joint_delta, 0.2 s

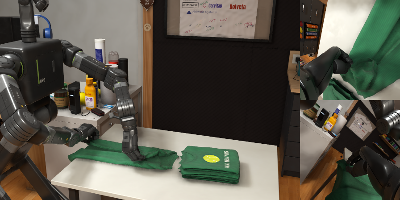R joints 64 39 -118 115 66 9 -17, 242 43 833, 1 56 -83, 1 83 56, 7, tips 15 37 124, 21 58 125, 4 59 125, -12 59 122, -28 58 109. L joints 70 -2 -86 59 60 -73 -49, 531 -45 845, 41 49 -77, 17 79 59, 0, tips 13 -58 116, 21 -46 121, 3 -53 124, -12 -56 121, -28 -58 109. Torso joints 335. Base. Camera 985 -1254 1531, -30 90 -32, 95 32 0

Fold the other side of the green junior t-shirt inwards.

R502502497501499502502510t500494500i500504500m500504500r500504500l500507500 L498497499496499502499530t504541511i500478505m501493502r500495500l500497500 B500500500
